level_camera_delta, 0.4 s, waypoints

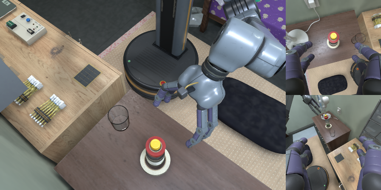R -328 466 739, 34 58 -74, -93 9 -36, 151, tips 22 -87 176, 22 87 176, -22 87 176, -22 -87 176. L 72 616 257, -37 89 -26, -57 0 82, 126, tips 22 73 176, 22 -72 176, -22 -72 176, -22 72 176. Camera 916, -4 88 48, 100 4 0

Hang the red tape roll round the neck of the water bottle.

done
